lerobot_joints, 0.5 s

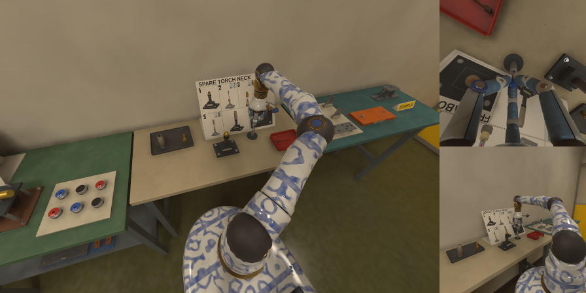R joints 76 68 84 70 -68 92 -81, 489 -368 110, -1 -1 -100, 27 96 -1, 6, tips 0 -12 146, 10 6 146, -9 5 146. Torso joints 478. Base. Camera 7 113 678, 56 -32 -76, -49 -87 0
{"j1.pos": 75.6, "j2.pos": 68.4, "j3.pos": 83.7, "j4.pos": 70.1, "j5.pos": -68.4, "j6.pos": 91.9, "j7.pos": -80.8, "grip.pos": 4, "thumb_x.pos": 0.0, "thumb_y.pos": -11.5, "thumb_z.pos": 145.9, "index_x.pos": 9.7, "index_y.pos": 5.7, "index_z.pos": 146.1, "middle_x.pos": -9.4, "middle_y.pos": 5.2, "middle_z.pos": 146.2, "t1.pos": 477.7, "forward.pos": 0.0, "left.pos": 0.0, "turn_left.pos": 0.0}

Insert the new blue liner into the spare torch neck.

{"j1.pos": 74.6, "j2.pos": 61.7, "j3.pos": 88.1, "j4.pos": 69.4, "j5.pos": -63.6, "j6.pos": 98.4, "j7.pos": -78.3, "grip.pos": 0, "thumb_x.pos": 0.0, "thumb_y.pos": -1.6, "thumb_z.pos": 141.2, "index_x.pos": -3.2, "index_y.pos": -1.7, "index_z.pos": 138.2, "middle_x.pos": 3.8, "middle_y.pos": -2.2, "middle_z.pos": 138.6, "t1.pos": 477.5, "forward.pos": 0.1, "left.pos": 0.0, "turn_left.pos": 0.0}
